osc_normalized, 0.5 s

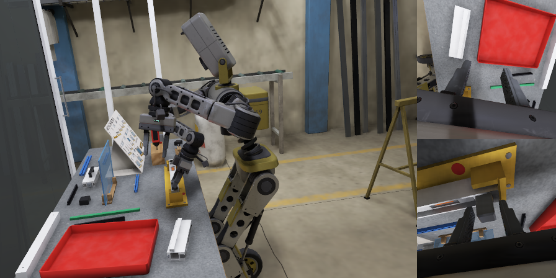R 314 130 824, 50 0 -87, 0 100 0, 41. L 364 402 1062, 21 14 -97, 97 -19 18, 50. Base. Camera 312 1485 1436, -11 -95 -31, -99 14 -8

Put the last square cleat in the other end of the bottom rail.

[0.000, -0.026, 0.213, 0.011, 0.009, -0.028, 0.22, 0.000, 0.000, 0.000, 0.000, 0.000, 0.000, 0.09, 0.000, 0.000, 0.000]
